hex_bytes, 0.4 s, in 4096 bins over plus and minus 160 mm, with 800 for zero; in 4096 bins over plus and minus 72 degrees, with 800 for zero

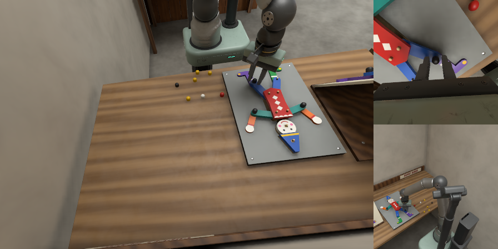R 205 469 453, 0 100 0, -82 0 58, 25. Camera 517, -8 86 51, 100 9 0

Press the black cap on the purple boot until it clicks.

8008AF758800800800C67
